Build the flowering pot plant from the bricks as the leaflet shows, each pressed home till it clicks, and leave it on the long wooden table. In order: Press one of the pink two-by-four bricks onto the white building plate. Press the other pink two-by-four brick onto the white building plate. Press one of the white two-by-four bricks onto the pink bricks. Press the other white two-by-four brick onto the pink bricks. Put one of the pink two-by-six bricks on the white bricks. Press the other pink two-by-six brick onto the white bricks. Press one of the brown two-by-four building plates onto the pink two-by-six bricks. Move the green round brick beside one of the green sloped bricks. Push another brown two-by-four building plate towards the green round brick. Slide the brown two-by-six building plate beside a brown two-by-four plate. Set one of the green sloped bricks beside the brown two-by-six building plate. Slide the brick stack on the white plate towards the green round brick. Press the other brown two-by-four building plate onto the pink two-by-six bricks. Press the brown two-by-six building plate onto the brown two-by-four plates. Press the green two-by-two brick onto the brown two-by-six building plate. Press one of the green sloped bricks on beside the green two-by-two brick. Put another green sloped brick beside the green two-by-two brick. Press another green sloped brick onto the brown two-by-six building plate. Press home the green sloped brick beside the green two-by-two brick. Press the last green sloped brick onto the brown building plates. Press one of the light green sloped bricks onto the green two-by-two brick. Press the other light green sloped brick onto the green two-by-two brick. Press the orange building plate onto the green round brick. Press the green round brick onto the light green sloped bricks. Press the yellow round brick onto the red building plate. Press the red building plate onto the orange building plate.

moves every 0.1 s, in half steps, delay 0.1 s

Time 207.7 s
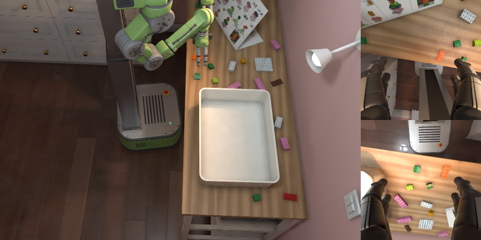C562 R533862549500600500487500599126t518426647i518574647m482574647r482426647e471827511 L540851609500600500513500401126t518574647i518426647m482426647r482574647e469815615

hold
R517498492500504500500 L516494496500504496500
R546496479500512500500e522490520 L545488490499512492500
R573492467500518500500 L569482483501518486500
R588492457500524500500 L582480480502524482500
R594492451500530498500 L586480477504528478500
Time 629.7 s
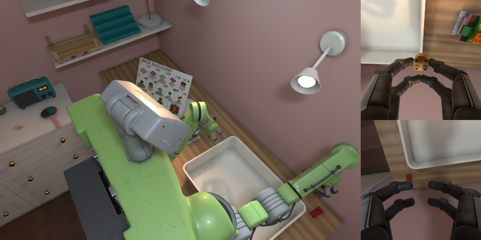C550 R631736348500600500456500590026t518479631i518521631m482520631r482480631e566700316 L532735420535591522446500584025t518520646i518480646m482495641r482505641e461729374

B506468500
B505475500
B504483500
B502491500
hold
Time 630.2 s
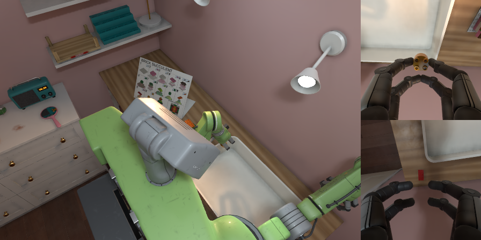C550 R643736337500600500456500590026t518479631i518521631m482520631r482480631e577700304 L544735408535591522446500584025t518520646i518480646m482495641r482505641e473729363

hold
hold
hold
hold
hold
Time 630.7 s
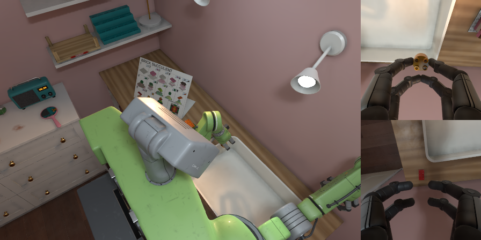C550 R643736337500600500456500590026t518479631i518521631m482520631r482480631e578700304 L543735408535591522446501584025t518520646i518480646m482495641r482505641e473729362

R499504497 L499504497
R496514500e502516501 L498516499e502516501
R496530500e502532501 L497530501e502532501
R497544501e502544501 L497544501e500544500
R498550499e502548501 L498552499e500550500
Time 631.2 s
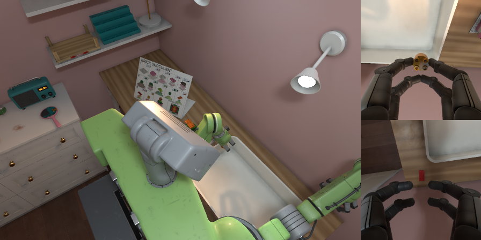C550 R643740337500600500456500590026t518479631i518521631m482520631r482480631e578704304 L544738408535591522446500584025t518520646i518480646m482495641r482505641e473732362

R498546499e502548501 L498548499e500548500
R498542499e502544501 L498542499e502544501
R498540499e502542501 L496542498e502544501
R496542498e502544501 L496542498e502544501
R496538498e502542501 L498538499e504542502
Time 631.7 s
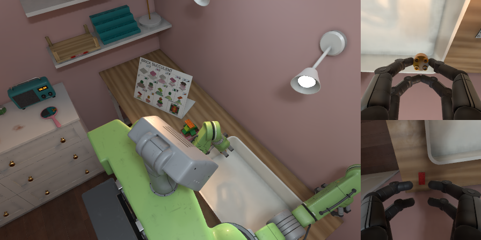C550 R643753337500600500456500590026t518479631i518521631m482520631r482480631e578716304 L544752408535591522446501584025t518520646i518480646m482495641r482505641e473745362

R498528499e502532501 L498528499e506536506
R498512499e502516501 L498514499e505518503
hold
hold
hold
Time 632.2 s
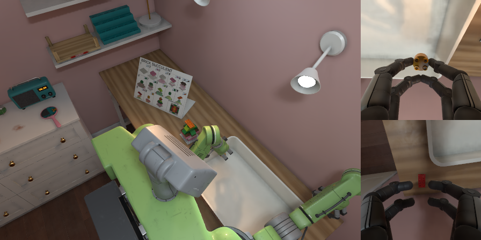C550 R643759337500600500456500590026t518479631i518521631m482520631r482480631e578723304 L544758408535591522446501584025t518520646i518480646m482495641r482505641e473752362

hold
R508518507
R520540513
R529566518
R529584518
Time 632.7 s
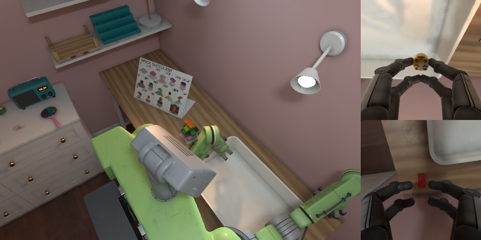C550 R645764338500600500456500590026t518479631i518521631m482520631r482480631e580724305 L544758408535591522446501584025t518520646i518480646m482495641r482505641e473752362

R520590513
R511584508 L498498499
R504568505
R501548503
R499526502
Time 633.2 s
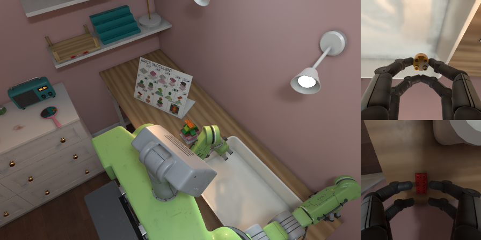C550 R651785341499600499456500590026t518479631i518521631m482520631r482480631e582726306 L544758408535591522446501584025t518520646i518480646m482495641r482505641e473752362

hold
hold
hold
hold
hold
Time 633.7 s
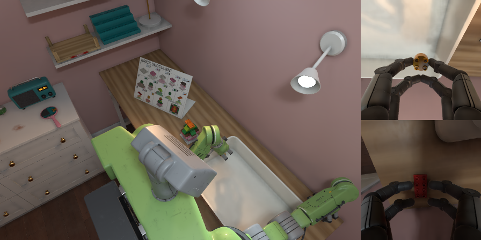C550 R651789341500600500456500590026t518479631i518521631m482520631r482480631e582727306 L544758408535591522446501584025t518520646i518480646m482495641r482505641e473752362

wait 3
R498514499
R498530499
R498532499
R498524499
R498516499
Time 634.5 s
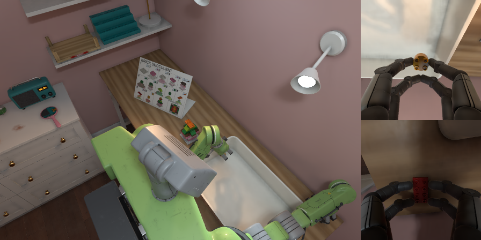C550 R651795342500600500456500590026t518479631i518521631m482520631r482480631e582726306 L544758408535591522446501584025t518520646i518480646m482495641r482505641e473752362

R496510498
R496506498
R496504498
hold
hold
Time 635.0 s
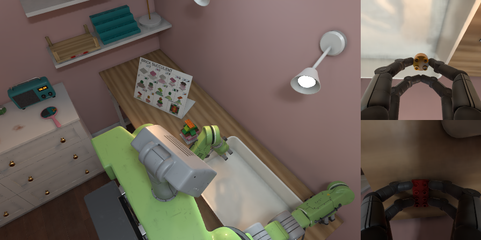C550 R651797341500600500456500590026t518479631i518521631m482520631r482480631e582726306 L544758408535591522446501584025t518520646i518480646m482495641r482505641e473752362

Rt500503500i500497500m500497500r500503500
Rt500505500i500495500m500495500r500505500
Rt500505500i500495500m500495500r500505500
Rt500499500i500499500m500499500r500501500
Rt500500499i500497498m500496498r500503498
Rt500502498i500495497m500494497r500505497
Rm500495497
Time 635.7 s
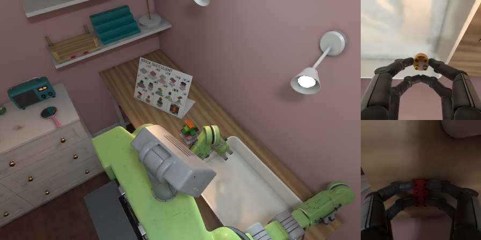C550 R651797342500600500456500590020t518482630i518518630m482517631r482482631e582726306 L544758408535591522446501584025t518520646i518480646m482495641r482505641e473752362

R496496498
R496492498
R498484499t500501499i500497499m500496498
R498478499i500498499m500497498r500504498
R498474499
R498472499
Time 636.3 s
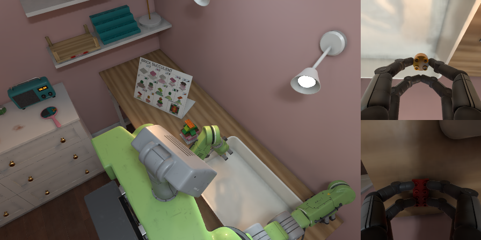C550 R651795341500600500456500590020t518482630i518518630m482517630r482482631e582727306 L544758408535591522446501584025t518520646i518480646m482495641r482505641e473752362

R498470499
R498470499
R498480499
hold
hold
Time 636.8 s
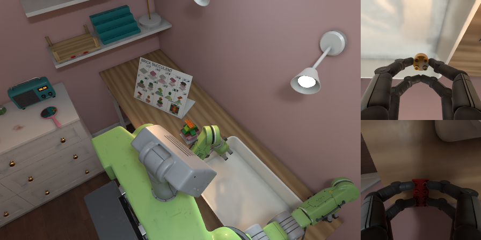C550 R651788341501600500456500590020t518482630i518518630m482518630r482482631e582726306 L544758408535591522446501584025t518520646i518480646m482495641r482505641e473752362

hold
R496494498t500501500 L498496499
R496482498e504484502 L498486499e502486501
R498468499e504466502 L498470499e502470501
R498456499e505450503 L498456499e502456501
R496448498e504448502 L496446498e504450502
